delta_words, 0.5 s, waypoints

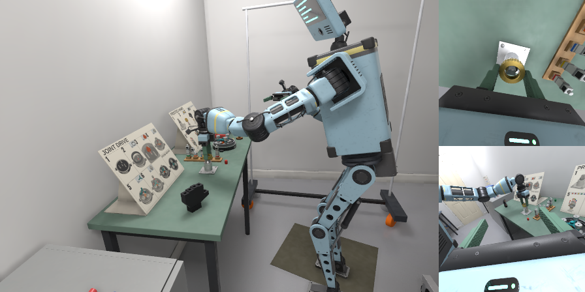R 305 258 1510, -71 7 -70, -70 7 71, 110. L -95 466 1208, 0 100 -1, 22 1 98, 51. Base. Camera 1354, -2 33 94, 100 7 0

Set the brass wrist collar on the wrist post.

R right 0 L down 18 close 10 B500500500
